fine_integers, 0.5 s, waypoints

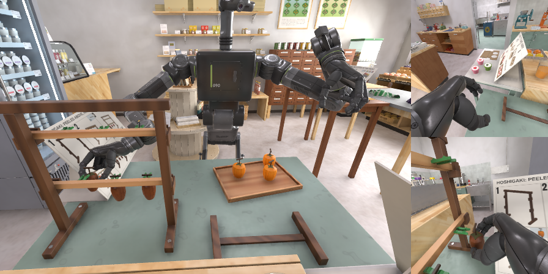R 618 -409 130, 73 -17 -66, -1 -97 25, 32, tips 16 23 124, 24 70 126, 6 69 125, -10 43 56, -22 42 51. L 522 303 342, 36 -35 -86, -71 -71 0, 51, tips 15 -14 125, 24 -80 125, 6 -80 126, -10 -40 66, -21 -39 59. Base. Camera 1063 -20 491, -90 -7 -43, -8 100 -1
61812,-40854,13004,26623,1333,11660,3209,1551,2264,12424,2382,7012,12563,645,6934,12510,-1049,4259,5587,-2202,4210,5111,52158,30301,34152,26398,-10951,7138,5106,1516,-1373,12454,2379,-7964,12533,583,-7994,12550,-1011,-4044,6571,-2117,-3924,5937,0,0,0

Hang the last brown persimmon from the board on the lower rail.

62077,-40717,13024,26597,1313,11652,1707,1701,3744,12042,2273,6264,12422,628,6285,12316,-1071,4287,5559,-2147,4162,5195,52093,30332,34189,26380,-10946,7144,5148,1522,-1379,12455,2376,-7979,12534,580,-7997,12546,-1017,-4033,6569,-2085,-3925,5938,15,-13,1
